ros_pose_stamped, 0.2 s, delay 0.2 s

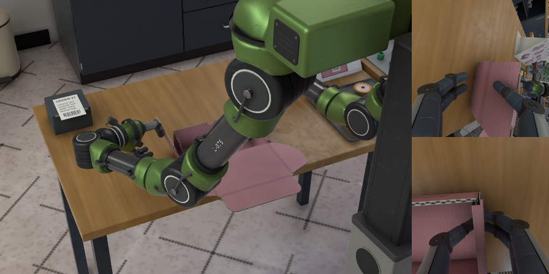R 597 -94 823, 3 -2 -100, -10 -100 2, 4, tips 0 -11 144, 12 10 144, -12 10 144. L 628 215 898, 28 -67 -68, 1 -71 70, 45, tips 0 31 145, 12 -30 147, -12 -30 147. Base. Camera -666 764 2009, 69 -38 -62, -49 -87 -1
right_pose: {position: {x: 0.5972, y: -0.0943, z: 0.8227}, orientation: {x: 0.999, y: -0.048, z: 0.015, w: 0.010}}
right_gripper: {position: 0.0044}
right_thumb: {thumb_x: 0.0000, thumb_y: -0.0113, thumb_z: 0.1439}
right_index: {index_x: 0.0115, index_y: 0.0102, index_z: 0.1445}
right_middle: {middle_x: -0.0115, middle_y: 0.0101, middle_z: 0.1443}
left_pose: {position: {x: 0.6279, y: 0.2151, z: 0.8977}, orientation: {x: 0.916, y: 0.061, z: 0.130, w: 0.375}}
left_gripper: {position: 0.0445}
left_thumb: {thumb_x: 0.0000, thumb_y: 0.0313, thumb_z: 0.1454}
left_index: {index_x: 0.0115, index_y: -0.0303, index_z: 0.1468}
left_middle: {middle_x: -0.0115, middle_y: -0.0303, middle_z: 0.1470}
base: {forward: 0.0000, left: 0.0000, turn_left: 0.000}

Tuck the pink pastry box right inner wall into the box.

right_pose: {position: {x: 0.5974, y: -0.0944, z: 0.8210}, orientation: {x: 0.999, y: -0.047, z: 0.015, w: 0.011}}
right_gripper: {position: 0.0006}
right_thumb: {thumb_x: 0.0000, thumb_y: -0.0024, thumb_z: 0.1408}
right_index: {index_x: 0.0115, index_y: -0.0021, index_z: 0.1392}
right_middle: {middle_x: -0.0115, middle_y: 0.0032, middle_z: 0.1413}
left_pose: {position: {x: 0.6211, y: 0.1414, z: 0.9023}, orientation: {x: 0.904, y: 0.023, z: 0.099, w: 0.415}}
left_gripper: {position: 0.0446}
left_thumb: {thumb_x: 0.0000, thumb_y: 0.0316, thumb_z: 0.1454}
left_index: {index_x: 0.0115, index_y: -0.0306, index_z: 0.1468}
left_middle: {middle_x: -0.0115, middle_y: -0.0302, middle_z: 0.1466}
base: {forward: 0.0000, left: -0.0001, turn_left: 0.000}
